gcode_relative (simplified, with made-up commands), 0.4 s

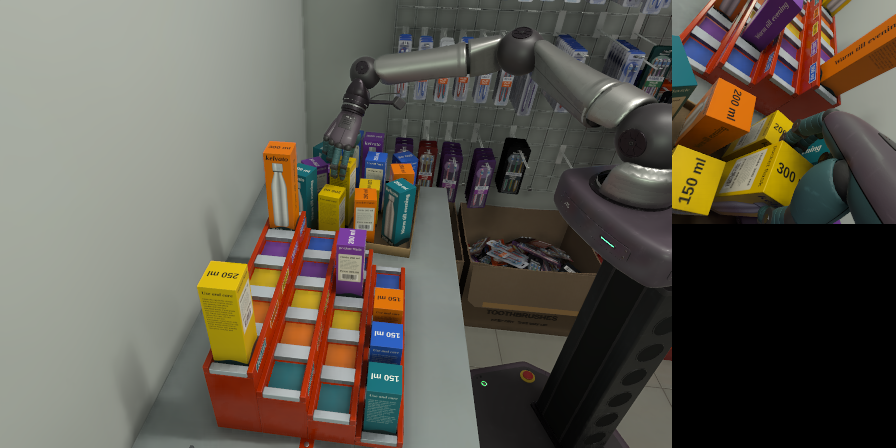R 524 -379 170, 12 -7 -99, 52 86 0, 52, tips 14 10 124, 24 75 126, 6 78 125, -10 40 66, -22 39 59. Base. Camera 731 596 721, -16 -80 -59, -98 18 1

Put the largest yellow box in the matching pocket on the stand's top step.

G91 G1 X0.4 Y-0.3 Z49.4 A0.0 B0.0 C0.0 S32.7
M100 (thumb) 1.7 21.4 -3.0
M100 (index) -0.9 -4.2 -1.7
M100 (middle) 0.0 -11.2 -1.5
M100 (ring) 0.0 0.0 -3.0
M100 (little) 0.9 0.0 -3.6
